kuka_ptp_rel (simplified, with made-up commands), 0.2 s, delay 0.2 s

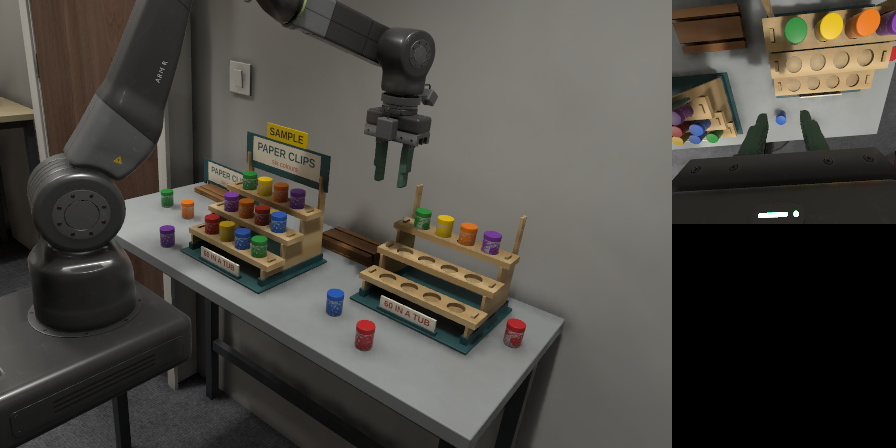R joints 18 33 74 0 73 -19, 538 -228 1074, 0 -1 -100, 2 -100 1, 40. Torso joints 486. Base. Camera -256 -732 1358, 73 57 -38, 64 -76 9

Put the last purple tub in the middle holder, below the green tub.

PTP_REL {A1 -4.64, A2 -3.51, A3 6.36, A4 0.16, A5 -3.35, A6 4.63}
